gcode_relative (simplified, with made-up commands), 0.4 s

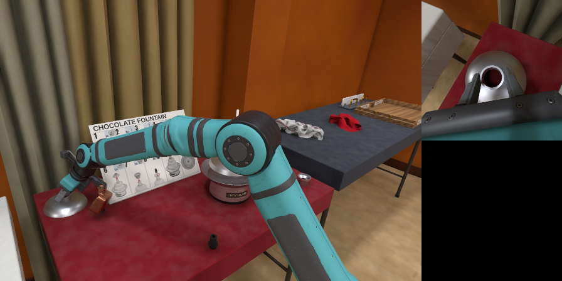R 852 602 46, 38 48 -79, 79 -61 0, 43. Camera -94 521 637, 81 -43 -40, -44 -89 5

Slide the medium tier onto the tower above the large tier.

G91 G1 X-0.1 Y-0.3 Z30.3 A0.0 B0.0 C0.0 S33.4
